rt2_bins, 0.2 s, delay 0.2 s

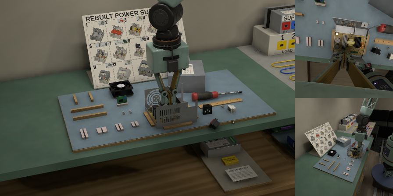R 556 183 63, -1 -1 -100, -46 -89 2, 0. Base. Camera -385 1157 816, 65 -61 -46, -69 -72 -3

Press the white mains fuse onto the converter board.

0 128 128 125 129 128 128 255 128 128 128
